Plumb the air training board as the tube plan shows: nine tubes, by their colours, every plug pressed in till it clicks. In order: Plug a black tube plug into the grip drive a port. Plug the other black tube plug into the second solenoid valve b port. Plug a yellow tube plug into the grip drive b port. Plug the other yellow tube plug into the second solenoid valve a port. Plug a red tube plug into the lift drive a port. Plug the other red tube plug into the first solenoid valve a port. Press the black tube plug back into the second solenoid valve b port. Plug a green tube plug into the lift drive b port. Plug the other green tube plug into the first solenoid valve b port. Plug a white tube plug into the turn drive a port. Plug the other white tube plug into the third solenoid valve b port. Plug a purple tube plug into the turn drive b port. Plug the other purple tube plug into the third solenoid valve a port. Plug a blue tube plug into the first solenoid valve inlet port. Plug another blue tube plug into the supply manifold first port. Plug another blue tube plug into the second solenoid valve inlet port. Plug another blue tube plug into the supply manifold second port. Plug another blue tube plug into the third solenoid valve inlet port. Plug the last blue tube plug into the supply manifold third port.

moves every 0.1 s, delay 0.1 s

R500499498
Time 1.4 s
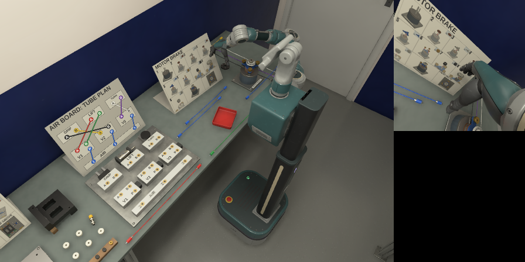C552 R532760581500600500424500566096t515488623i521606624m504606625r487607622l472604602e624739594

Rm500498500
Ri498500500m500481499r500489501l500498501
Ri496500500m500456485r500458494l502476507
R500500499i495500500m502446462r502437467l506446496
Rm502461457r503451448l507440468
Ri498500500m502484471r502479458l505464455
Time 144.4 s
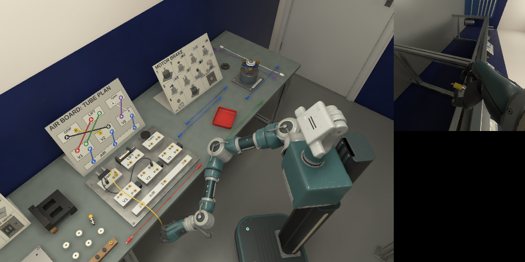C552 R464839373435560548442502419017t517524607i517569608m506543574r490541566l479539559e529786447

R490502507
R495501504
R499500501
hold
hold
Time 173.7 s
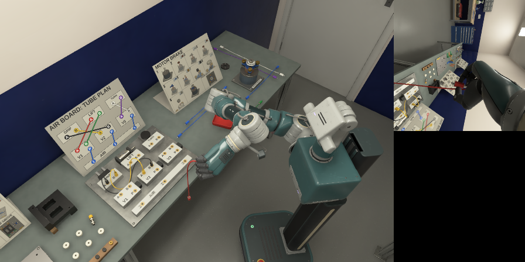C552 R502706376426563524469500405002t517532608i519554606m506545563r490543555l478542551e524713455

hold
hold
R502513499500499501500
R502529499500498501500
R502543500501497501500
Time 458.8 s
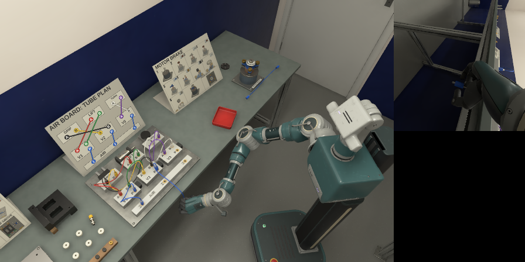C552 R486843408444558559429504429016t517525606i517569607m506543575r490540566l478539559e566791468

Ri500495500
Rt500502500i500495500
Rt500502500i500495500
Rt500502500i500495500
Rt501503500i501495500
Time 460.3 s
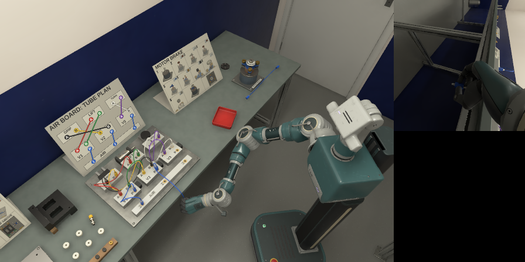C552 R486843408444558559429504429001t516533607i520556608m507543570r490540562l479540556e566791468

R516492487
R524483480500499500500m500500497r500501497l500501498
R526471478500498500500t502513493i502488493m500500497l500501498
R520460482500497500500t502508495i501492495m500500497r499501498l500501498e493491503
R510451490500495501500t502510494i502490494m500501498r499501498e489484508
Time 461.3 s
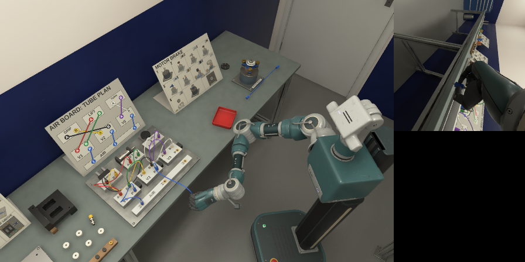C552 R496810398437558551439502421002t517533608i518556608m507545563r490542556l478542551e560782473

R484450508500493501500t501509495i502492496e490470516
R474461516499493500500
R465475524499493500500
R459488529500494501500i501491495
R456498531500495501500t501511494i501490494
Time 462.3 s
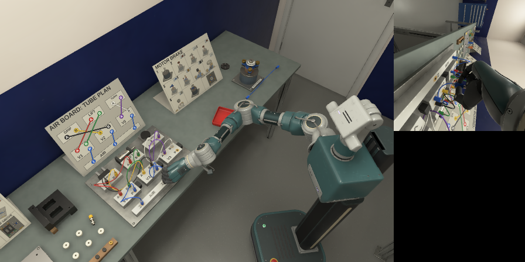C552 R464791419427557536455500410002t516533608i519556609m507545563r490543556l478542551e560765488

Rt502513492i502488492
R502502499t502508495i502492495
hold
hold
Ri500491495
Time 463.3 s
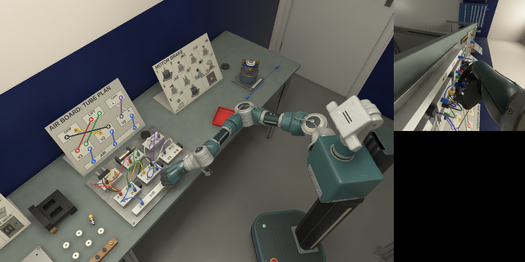C552 R463798419427557536456500410002t517533607i518556609m507545563r490543556l478542551e561768487

R501509498496500503500
R501509497496501503500
R501509497497500503500
R501509498
R501507499499500501500
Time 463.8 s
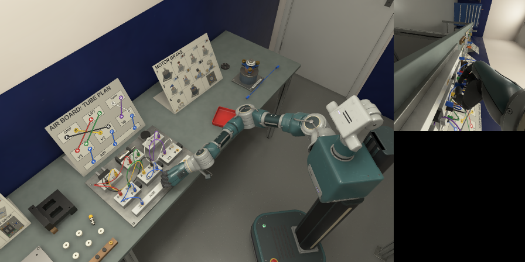C552 R463802418424556533456493410002t517533608i518556609m507545563r490543556l478542551e563772487

R501505499
R501504499
R501504499
R502503499
R502503499t501510495i502490494
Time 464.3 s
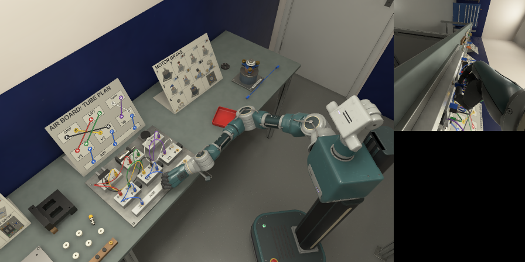C552 R463805418424556532456491411002t516533607i518556609m507545563r490543556l478542551e564774486

R501503500t502512494i503488493
R501503500t502513493i503487492
R501503500t502515492i503486491
Rt503516491i504484490
Rt503517490i503484489
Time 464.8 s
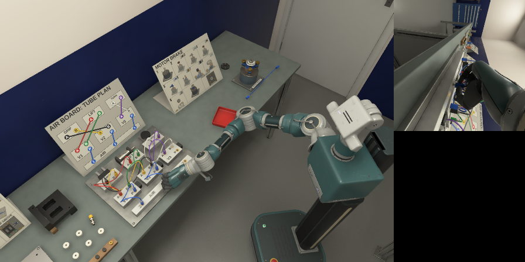C552 R463805418423556532456491411002t515533607i518556609m507545563r490543556l478542551e564775486

Ri504484489
Rt504518489i504482488
R502502501500500501500t504519488i504481486
R502502501499500501500t505520488
R502503501498500501500
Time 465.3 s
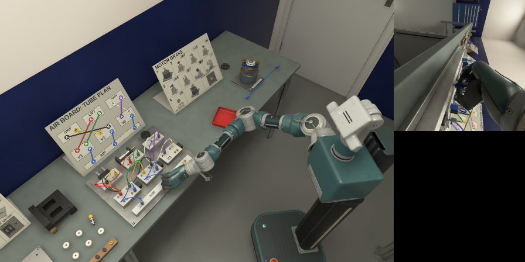C552 R463805418423556532456491411002t515534607i518556609m507545563r490543556l478542551e564775486

R502504501498500501500
R502505501
R502507501499501500500
R501507502498501500500
R502508502498500500500
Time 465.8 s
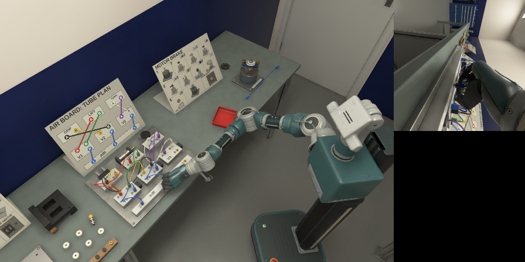C552 R463806418422555530457487411002t514534607i519556609m507545563r490543556l478542551e565776486

R501508502
R501508501
hold
hold
R501505501
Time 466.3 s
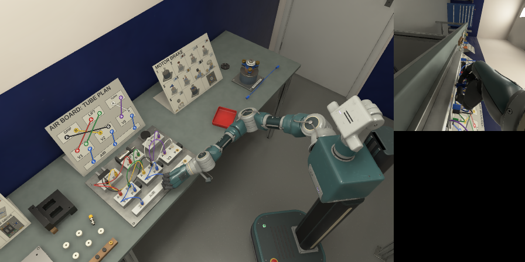C552 R464806418422555529457485411002t513534607i519556609m507545563r490543556l478542551e566777486

R501504501
R501503501
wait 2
R501502500t506518489i504482488m500500501r500499501l500500501
Rt505510495i502492494m500499505r500498503
R501501499t504500500i499504498m500499509r500497505l501498504
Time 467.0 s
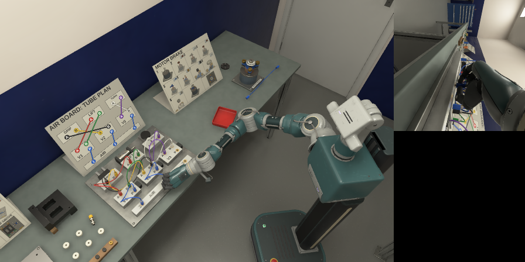C552 R464806418422555529457485411002t514534607i519556609m507545563r490543556l478542551e566777487

R501499499t504495500i499508499m500501507r500498509l501497507e497495501
R500494500503500497500t503494500i498508499m500500506e492486502
R498487502506500494500i499505500m500500502e487478501
R498484502507500491500t500499500i500501500m500500502l500500502e485475500
R498485502507500491500m500500501r500500501
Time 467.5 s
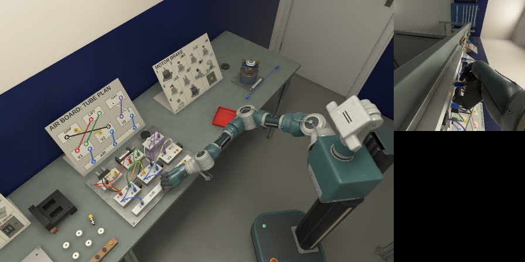C552 R463805418424557531456490411010t518529606i518565607m507544573r490540565l479539558e563772487

R499490501504500494500
hold
hold
hold
R501499499t500505500i500495500
hold
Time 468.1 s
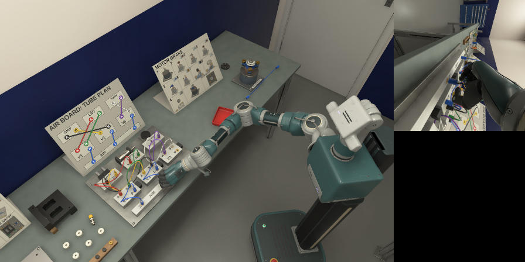C552 R462801419430562535456500410010t518529606i518565607m507544574r490540566l478539560e560766487

Ri501495500
Rt500502500i501495500
Ri501495500
Rt500502500i500498500
Rt500503500i499502500
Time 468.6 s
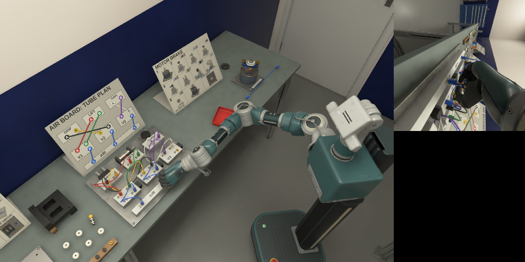C552 R462801419430562535456500410001t518535607i519557608m507544574r490540566l478539560e560766487

Rt500503500
Rt500503500
Rt500503500
Rt500504500
Rt500504500
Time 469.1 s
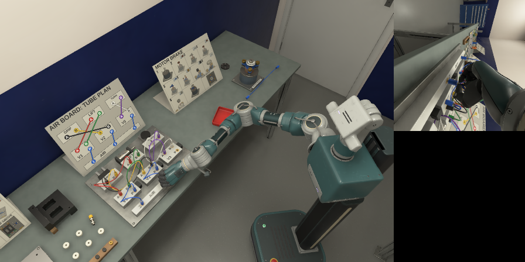C552 R462801419430562535456500410000t517538607i518559608m507544574r490540566l478539560e560766487

Rt500504500
Rt501501499i501497499r500500499
Rt501501498i501496499m500500497r500500497l501501498
hold
Rm500500497r500500497l501500497
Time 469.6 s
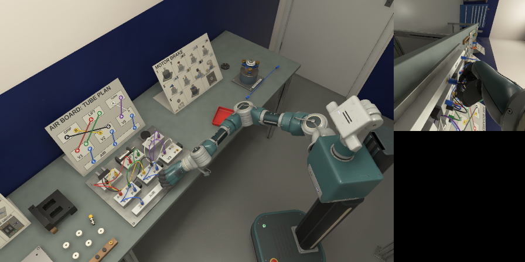C552 R462801419429562535456500410000t517541607i519558608m507544573r490540565l479539559e560766487

Rm500500497r500500497l500500498
Rr500501498l500500498
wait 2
R502500500
R503500500
R503502500
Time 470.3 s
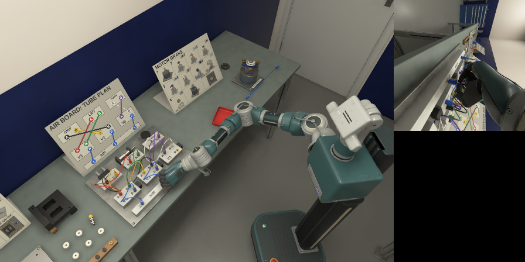C552 R463801419429562535456500410000t517540606i519558608m507544569r490541561l479540555e560766487

R502504500
R502506501
R502508501
R502510501t501503499i501496499m500500498r500501498l500501499
R501512501t501503498i501496498l500501498
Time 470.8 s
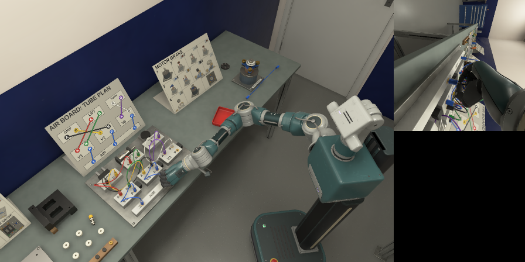C552 R463801419429561534456499410000t517540606i519558608m507544569r490541561l479540555e560767487

R501513501501500499500t501504498m500500497r500501497
R501514502i500495498m500500497l500501498
R502511501r500501498l500501498
R502510501i501495499m500501498r499501498
R502507501l500500499
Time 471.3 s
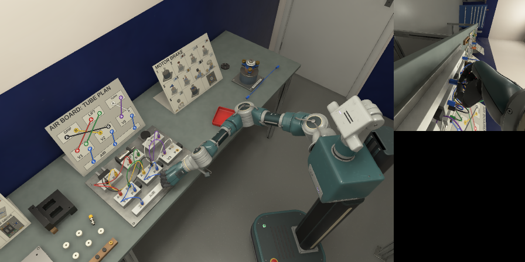C552 R463802419429561534456499410000t517540606i518558607m507544564r490542558l478542552e560768487

R502505501
R502504501
hold
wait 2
R501502500t501503499i501496499
R501500499t501496500i500502500m500499504r500500502l500500501
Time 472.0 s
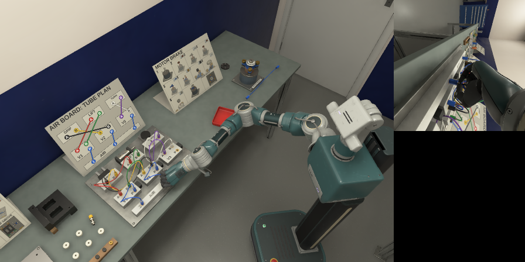C552 R463802419429562534456499410000t517540606i518558607m507545563r489543557l478542552e560767487

R501500499500500500500t500490499i499509500m500498508r501498507l501498506
R501500499t499488499i498511500m500500506r501496506l501498507
Rt499488501i498510501m499500506r500499506
Ri499504500m499500504l500499502
Rr500500502l500500501
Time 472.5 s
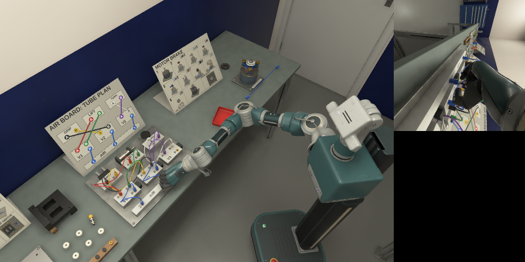C552 R463803419429562534456499410015t516527606i517569608m506544572r490540564l479539559e560767487

R503498498t501499500i500499500m500500502r500500501
R513493493r500500501
R523484489
R525466488
R520449490
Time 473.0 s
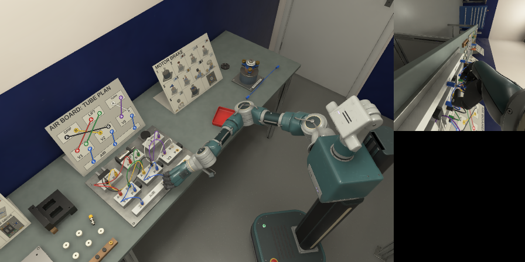C552 R469798416429562534456499410017t517525606i517569608m506543575r490540566l478539559e561767488

R515437492
R513433494499501499500e490470501
R514432501496505497500e491470501
R517435508492509495500e495473504
R521446518487515493500e500479507
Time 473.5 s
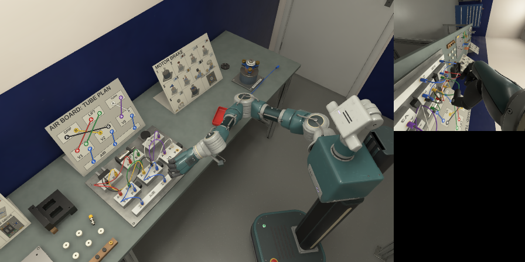C552 R477766415432565535452497412017t517525606i517569608m506543575r490540566l478539559e557755490

R522458526482520491500e505483511
R522471531480522489500
R521479534480523488500
R520483534480523488500
R520484534479523489500
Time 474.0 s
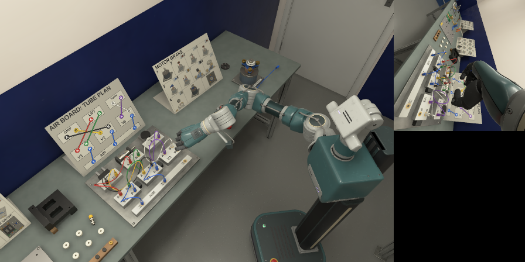C552 R488749430458586530423483438017t517525606i517569608m506543575r490540566l478539559e560747496

R521484534480522489500
R521485534480522489500
R521485534480523488500
R521485535480523488500
R520485534481521489500
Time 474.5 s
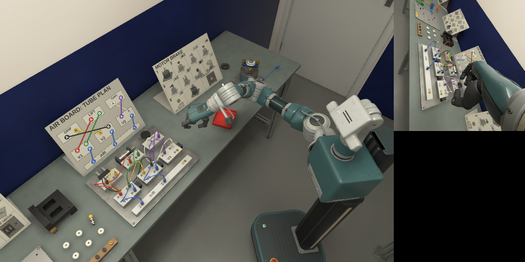C552 R500742447485599507403486481017t517525606i517569608m506543575r490540566l478539559e569744504

R519486531483519490500
R516489524486516492500
R512492517490512494500
R507496509494506496500
R503498502498502499500
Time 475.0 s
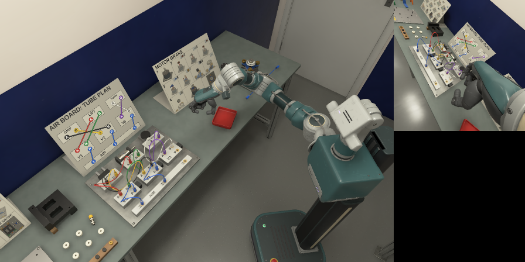C552 R508736460497599483401499512017t517525606i517569608m506543575r490540566l478539559e578741511

hold
R501500499501500500500
B500500499
B499496493
B496488481
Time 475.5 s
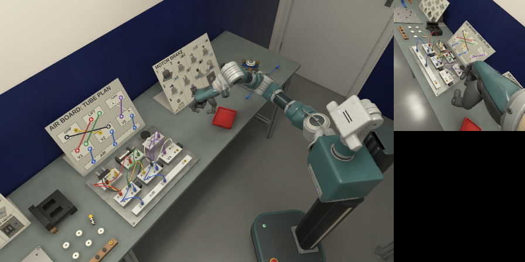C552 R508737460498598483401500512017t517525606i517569608m506543575r490540566l478539559e578741511

B492478466
B487469452
B484462441
B482458433
B481455428
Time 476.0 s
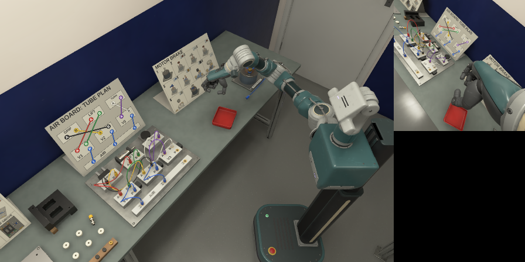C552 R523737496496599483404500527017t517525606i517569608m506543575r490540566l478539559e598741532

B480454426
B480454426
B481456429
B482460435
B485465445
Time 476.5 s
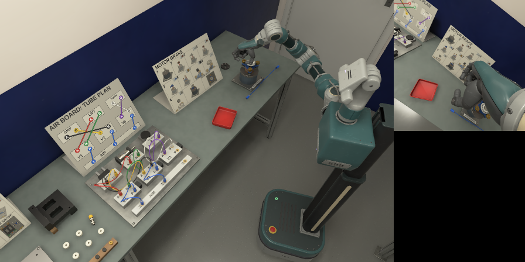C552 R561736548491598485414500552017t517525606i517569608m506543575r490540566l478539559e641741563

B488472456
B493480469
B496490483
hold
R499499497
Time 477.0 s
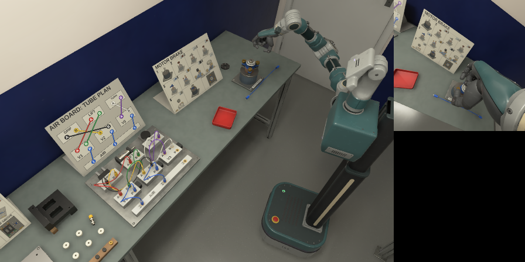C552 R583737568489598486421500562017t517525606i517569608m506543575r490540566l478539559e669741575

hold
hold
hold
hold
hold
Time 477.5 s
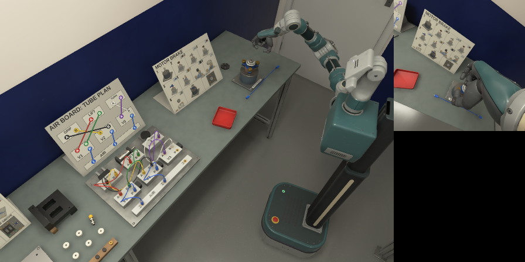C552 R582736567489598486421500561017t517525606i517569608m506543575r490540566l478539559e669741575

hold
R500514498
R500529499
R500544499
R500551499
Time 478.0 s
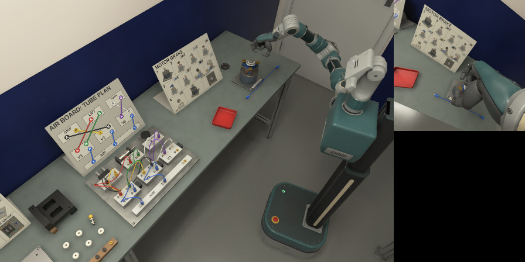C552 R582744567490599486421500561017t517525606i517569608m506543575r490540566l478539559e672743575

R500556498
R499556498
R499556498
R499557499
R499557499
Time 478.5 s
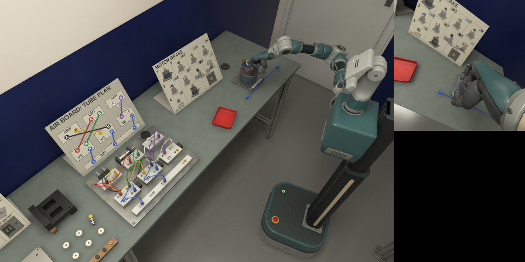C552 R582774567490598486421501561017t517525606i517569608m506543575r490540566l478539559e685747573

R499557499
R499555498
R500553498501499500500
R500545498
R500534499e500506499
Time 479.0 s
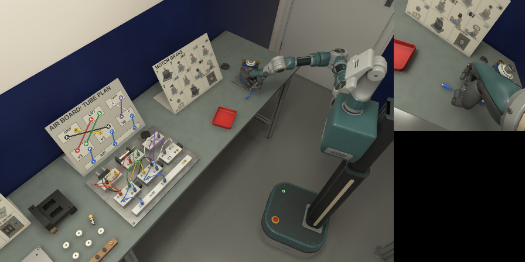C552 R581803567490599486420501561017t517525606i517569608m506543575r490540566l478539559e688752572

R500518499
R500505499
hold
hold
hold
R495509495500501500500
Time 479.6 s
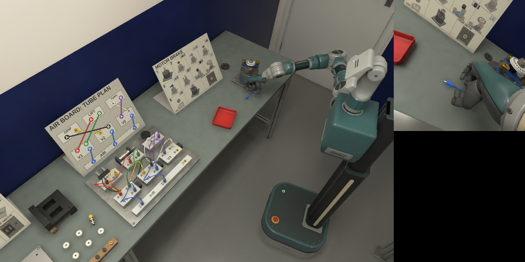C552 R581810567490599486421500561017t517525606i517569608m506543575r490540566l478539559e688753572

R490519492500502500500
R491524493
R495521496
R499517498
R500513499
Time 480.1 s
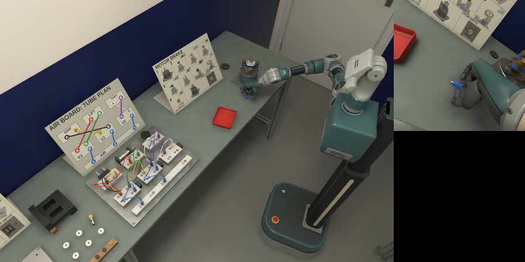C552 R577819565490599486422501562017t517525606i517569608m506543575r490540566l478539559e684760571

hold
R501503498
hold
hold
Rt500504501i500495501
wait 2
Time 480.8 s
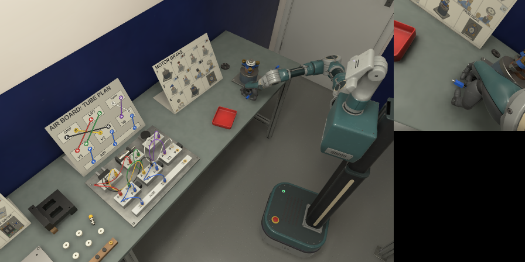C552 R577821565489598486422500562015t517525606i517568607m506543575r490540566l478539559e683761570

Rt500503500i501495500
Ri501495500
Rt500502500i501495500
Rt500503501i500495501
Rt500503501i500496501
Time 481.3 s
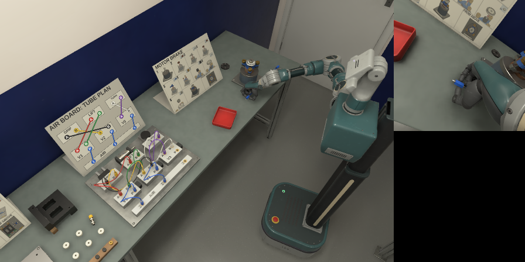C552 R577821565489598486422500562007t518530606i519560607m506543575r490540566l478539559e683761570

Rt500504501i500495501
Rt500502499i500497498m500500499
Rt501507496i502492495m500500497r500500497l501500498
Rt502513493i503488492
Rt501513493i502487492m500500497r500500497l501500497
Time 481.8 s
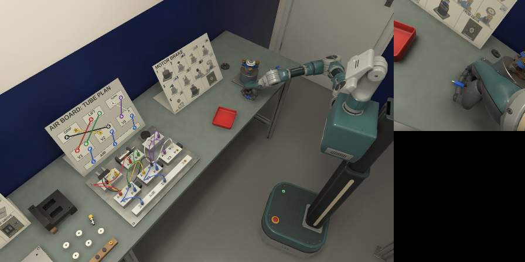C552 R577821565489598486422500562002t518533605i519557607m506543573r490540565l479539559e683761570

Rt501514494i503486493m500500497r500500497
R501501499m500500497r500500497l500500498
R501500499m500500497r500500497l500500498
R501498499
R501495499t502513493m500500497r500501497l500501498
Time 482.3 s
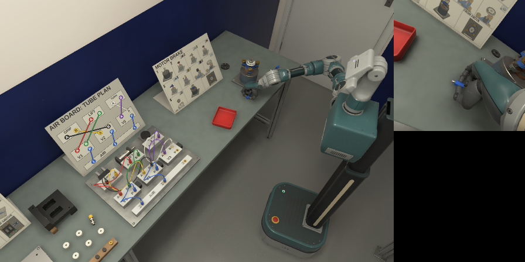C552 R577821565489598486422500562001t518534606i519556607m506544568r490540560l479540555e683761570

R501492499
R500489499t501510495i502490495m500500497r500501498l500501498
R500487498t500505497i501494498m500500497r500501498l500501498
R500484498m500501498
R500479498i501494497r499501499l500501499
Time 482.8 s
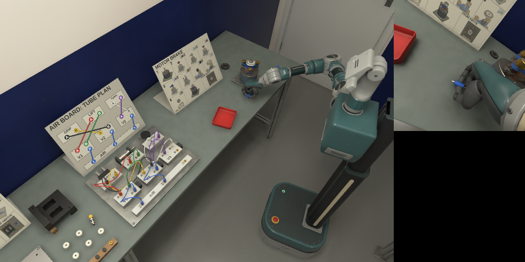C552 R577817565490599486422500562001t518534607i519556608m506544564r490541557l478541552e684760571

R500472498m500501499r499501499
R499462497
R498453496501499500500
R497447495504497500500
R497448494508493500500
